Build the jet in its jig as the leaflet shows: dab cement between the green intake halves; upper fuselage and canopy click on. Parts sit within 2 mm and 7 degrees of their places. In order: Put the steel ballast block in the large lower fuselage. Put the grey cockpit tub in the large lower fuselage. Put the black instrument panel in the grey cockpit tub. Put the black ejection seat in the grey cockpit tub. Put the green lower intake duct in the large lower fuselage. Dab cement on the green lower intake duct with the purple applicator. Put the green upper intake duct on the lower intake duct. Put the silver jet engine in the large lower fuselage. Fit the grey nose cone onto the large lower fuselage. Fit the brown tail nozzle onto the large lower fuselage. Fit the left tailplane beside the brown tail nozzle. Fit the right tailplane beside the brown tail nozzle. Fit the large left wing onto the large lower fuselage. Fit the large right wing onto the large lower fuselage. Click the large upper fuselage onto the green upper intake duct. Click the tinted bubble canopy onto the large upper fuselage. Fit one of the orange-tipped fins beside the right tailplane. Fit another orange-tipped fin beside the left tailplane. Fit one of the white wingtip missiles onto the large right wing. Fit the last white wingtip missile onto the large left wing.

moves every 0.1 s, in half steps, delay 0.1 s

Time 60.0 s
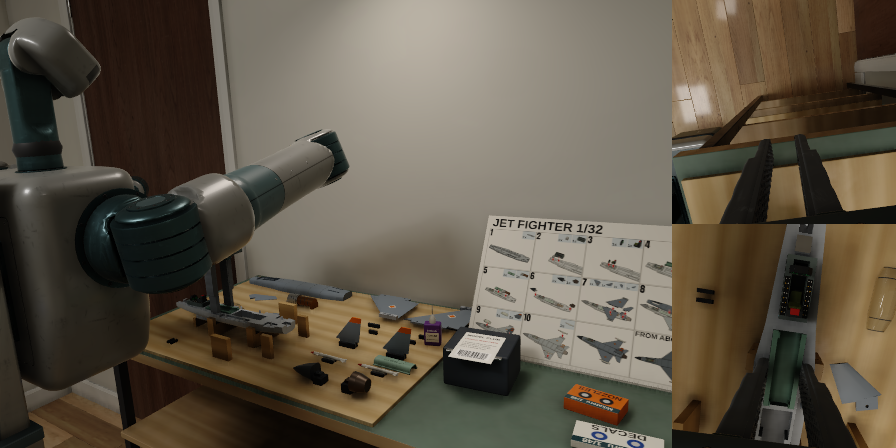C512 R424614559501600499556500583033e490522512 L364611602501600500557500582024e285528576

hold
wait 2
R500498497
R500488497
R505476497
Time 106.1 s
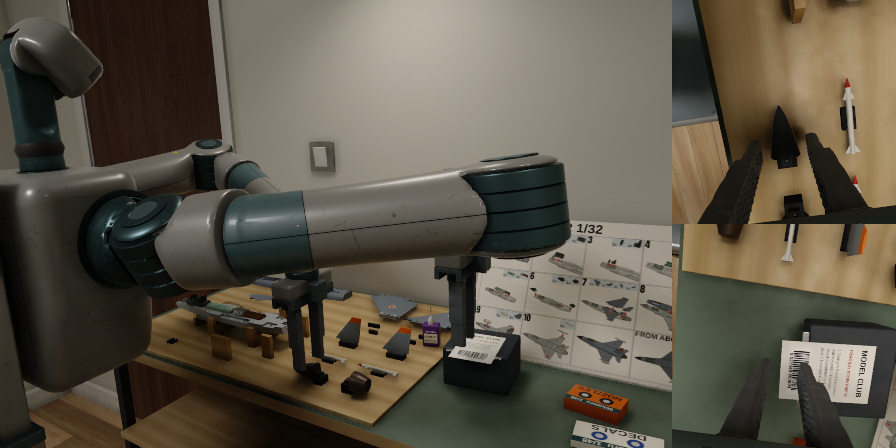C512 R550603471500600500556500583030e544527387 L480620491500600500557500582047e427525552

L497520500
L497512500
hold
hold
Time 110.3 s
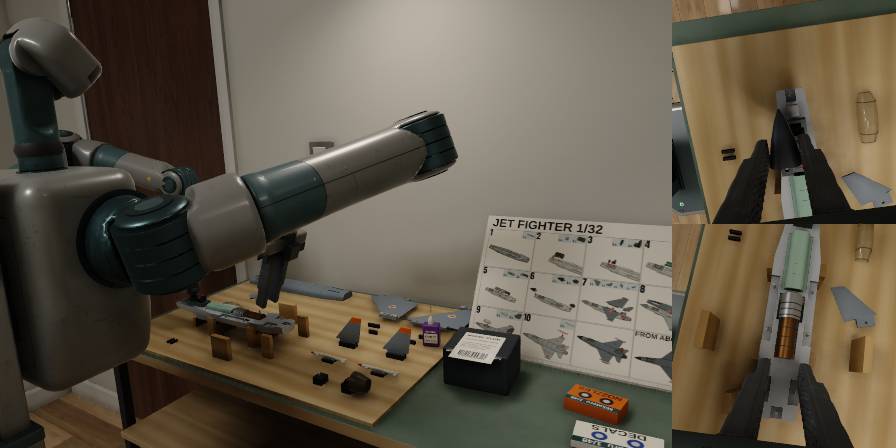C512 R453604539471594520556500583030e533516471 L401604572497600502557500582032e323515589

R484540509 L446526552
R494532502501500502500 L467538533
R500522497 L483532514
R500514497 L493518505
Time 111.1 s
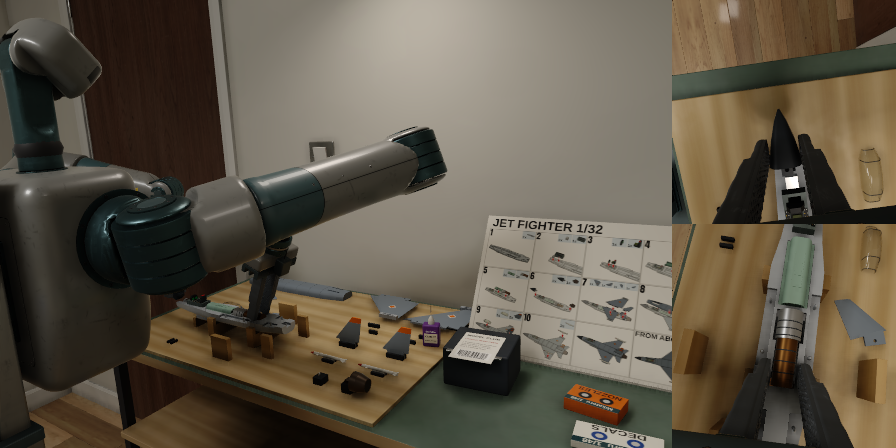C512 R448613543469593521556500583030e530522476 L389610583496600503557500582032e310521587

hold
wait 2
L505498497
hold
hold
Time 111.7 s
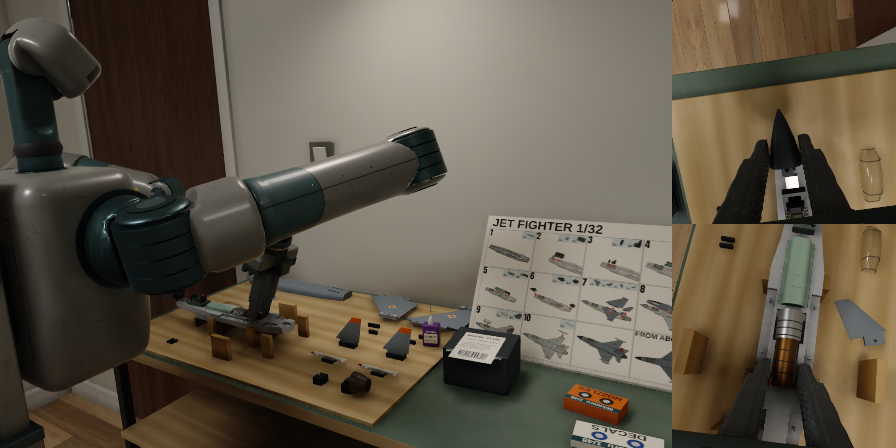C512 R448613543469593521556500583030e531523476 L389610583496600503557500582032e310521587

hold
hold
L502500499501500502500
L503504500502500503500
L503506500
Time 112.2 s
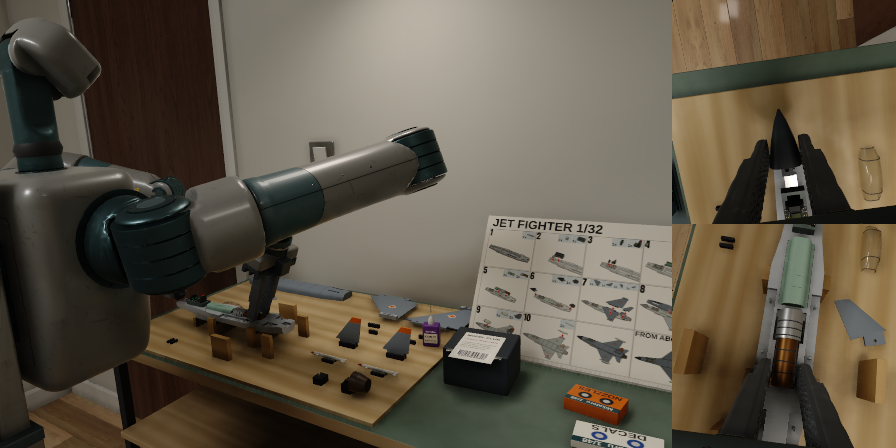C512 R448613543469593521556500583030e531523476 L390610583495600503557500582032e311521587

L502506499
L502504496
L502504496
L502504496
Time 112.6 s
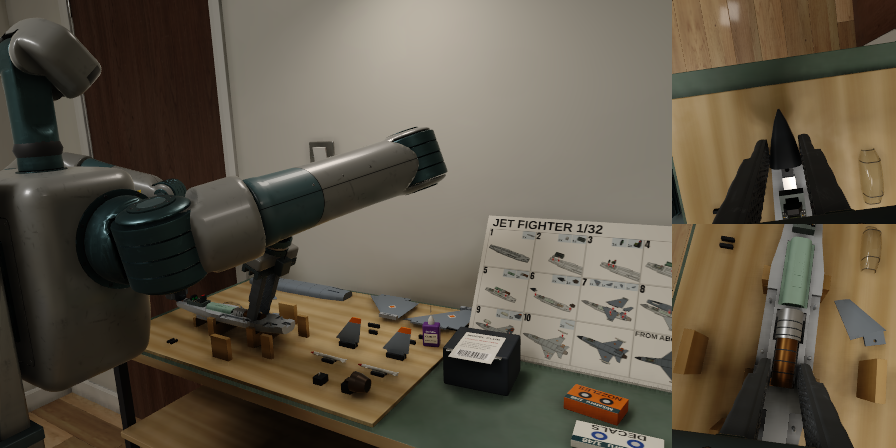C512 R448613543469593521556500583030e531523476 L390612583494600504557500582032e312521588

L502506496
L500506497
L500506497
L502506499
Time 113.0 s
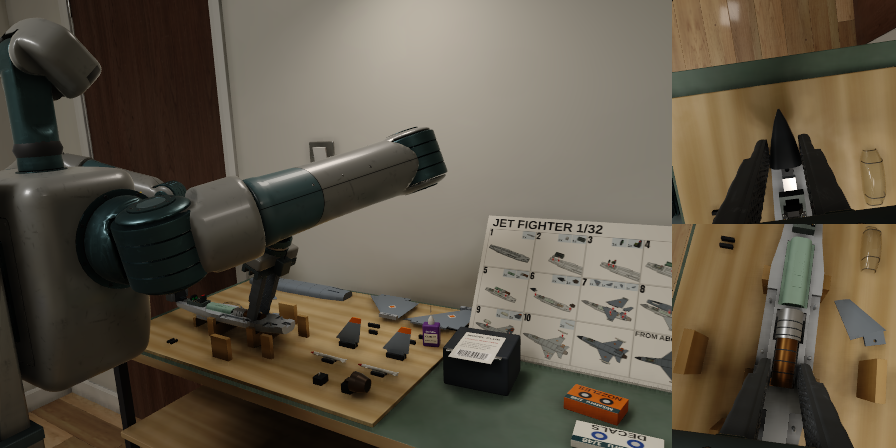C512 R448613543469593521556500583030e531523476 L390613583494600504557500582032e313522588

L502506499
L502506499
L500504497
L500502497
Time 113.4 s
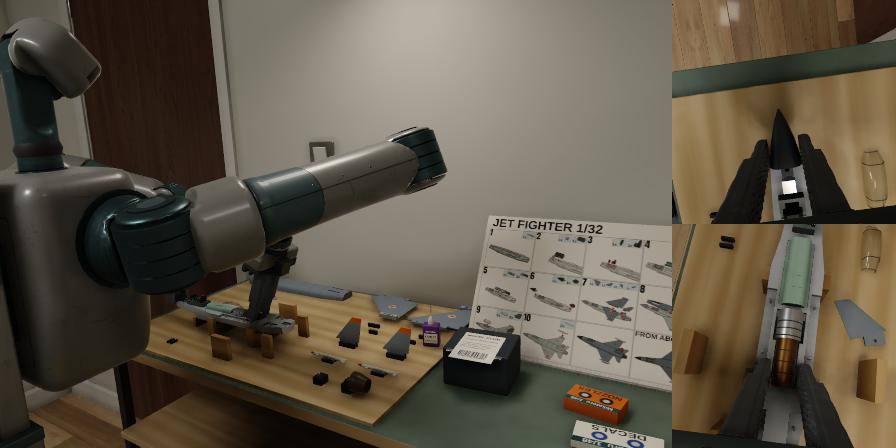C512 R448613543469593521556500583030e531523476 L390614583494600504557500582032e313523588

hold
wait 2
L500490497
L500480497
L500472497
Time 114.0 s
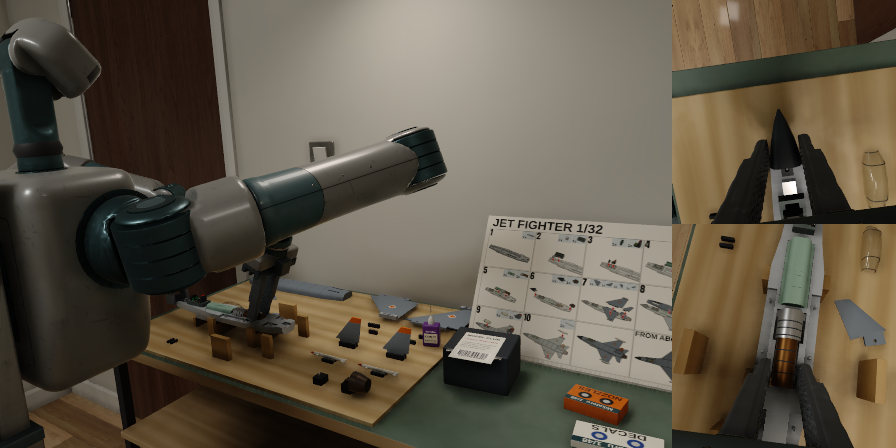C512 R448613543469593521556500583030e531523476 L390614583494600504557500582032e313523588

L500472497499498498500
L500480497
L500488497
hold
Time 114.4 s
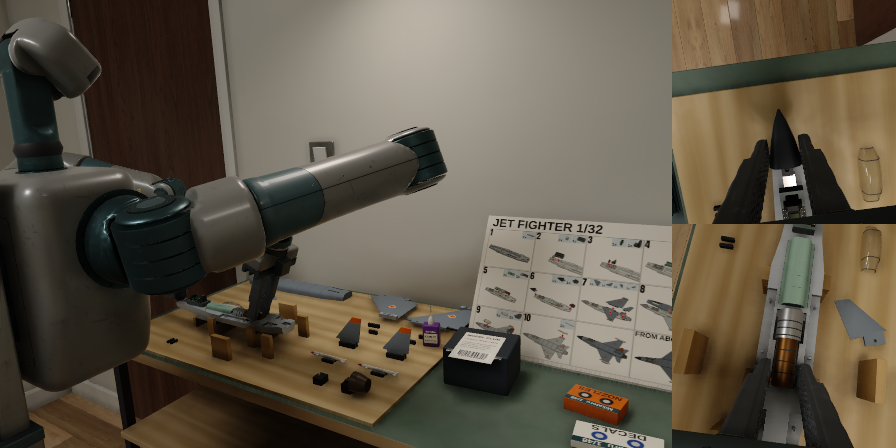C512 R448613543469593521556500583030e531523476 L390610583495600504556500583032e312521588

hold
hold
L500504500
L498508501
L497510500
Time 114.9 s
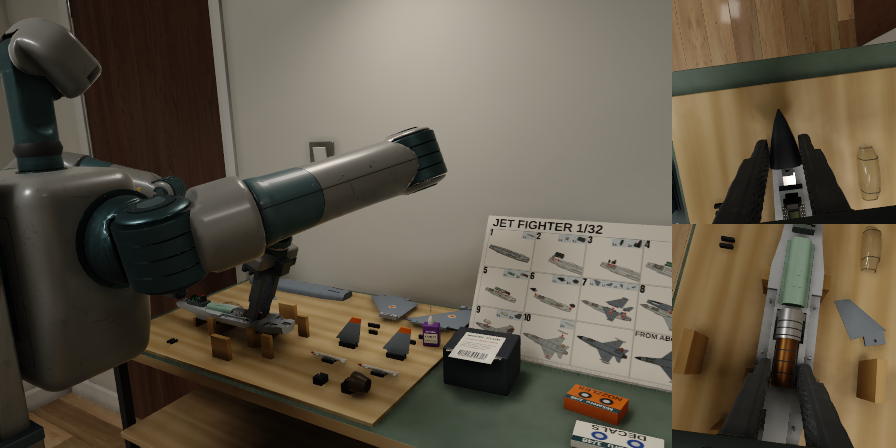C512 R448613543469593521556500583030e531523476 L390610583495600503556500583032e312521588

L497508500e506500501
L500506497
L503504498
L502504496
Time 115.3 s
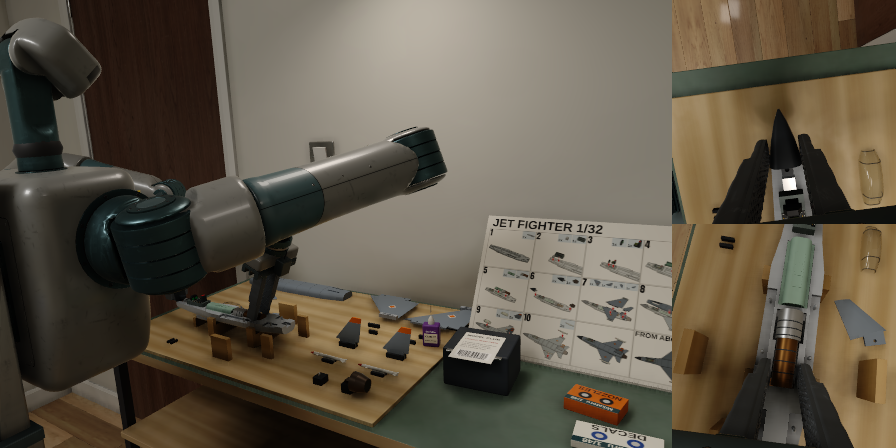C512 R448613543469593521556500583030e531523476 L390612583495600503556500583032e312522588

L502506496
L500506497
L500508497
L500506497
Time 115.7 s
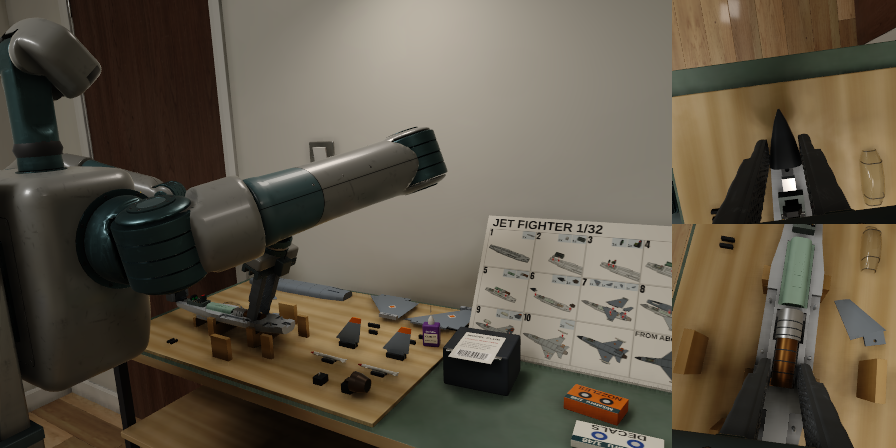C512 R448613543469593521556500583030e531523476 L390613583495600503556500583032e312522588

L500506497
L502504499
L502504499
hold
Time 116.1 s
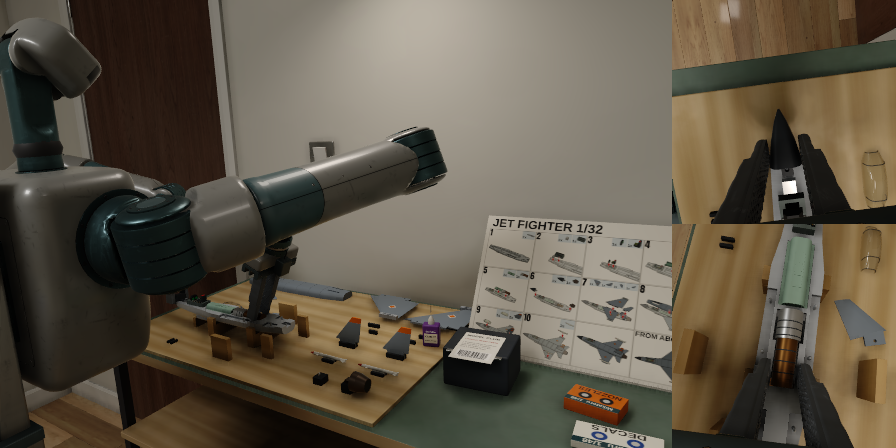C512 R448613543469593521556500583030e531523476 L390615583495600503556500583032e313523588

L500502497
hold
hold
R500504497500500500521 L500500497500500500511
hold
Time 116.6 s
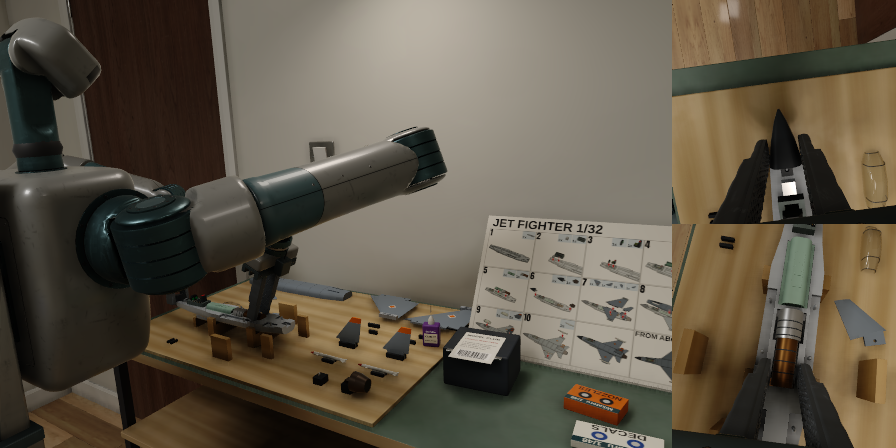C512 R448613543469593521556500583030e531523476 L390615583495600503556500583032e313523588

hold
hold
R498492494 L499492498
R498470494 L499486498
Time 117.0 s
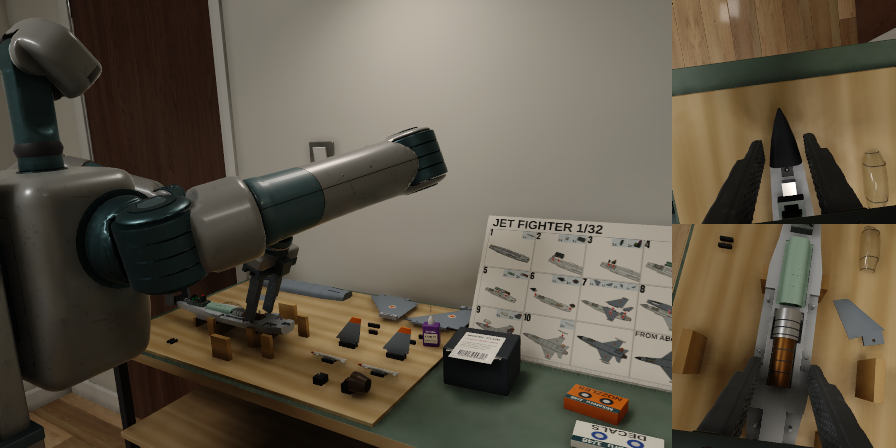C512 R448613543469593521557500582050e531523476 L390615583495600503556500583043e313523588

R505450489 L500472497
R515442480499500498500 L500456497
R530456459497500495500 L500446497
R545480439494500492500e523472450 L500442497
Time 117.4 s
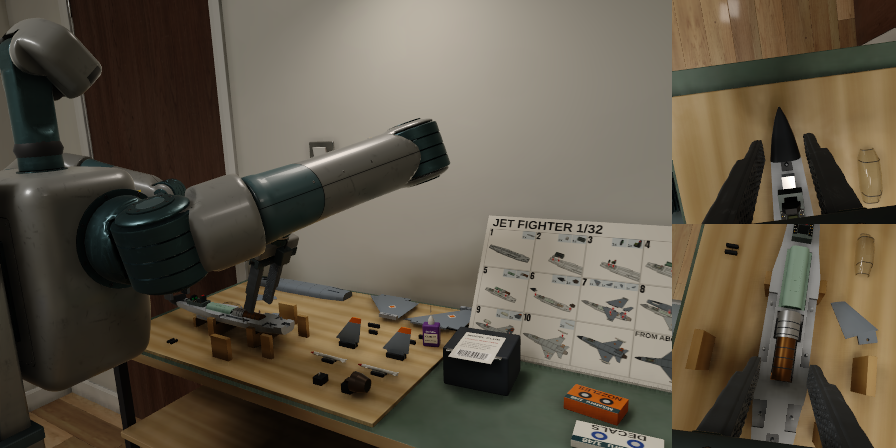C512 R450605541470593521557500582051e531519474 L390610583495600503556500583043e312522588

R562500420493500490500 L502452499
R574512407492500489500
R582516397491500487500
R585518394490500485500e536494412
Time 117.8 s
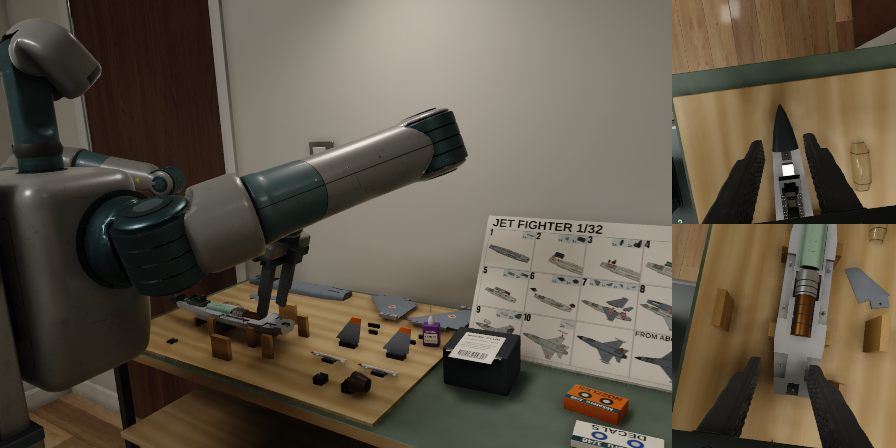C512 R460605528475595517557500582051e536515463 L390604583495600503556500583043e311518587

R584518393490500485500e532494409
R582518394490500485500e527498410 L500498497
R582518394488502486500e527504406
R582518394488502486500e523506404
